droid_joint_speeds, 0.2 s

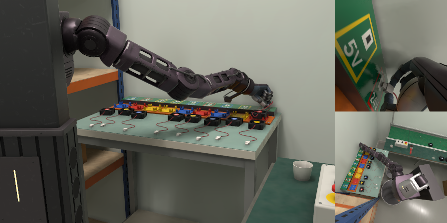R joints 24 51 12 47 -3 -41 -6, 414 -740 33, -25 -67 -70, 88 -46 13, 2, tips 14 28 90, 17 49 91, 5 38 53, -9 36 47, -18 35 43. Torso joints 625. Base. Camera -962 -442 379, 97 7 -25, 6 -100 -3

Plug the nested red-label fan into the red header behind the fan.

[0.00, -0.01, 0.00, -0.01, -0.01, 0.02, 0.01, 1.00, 0.000, 0.000, 0.000, 0.000, 0.000, 0.000, 0.000, 0.000, 0.000, 0.000, 0.000, 0.000, 0.000, 0.000, 0.000, 0.000, 0.000, 0.000, 0.00]
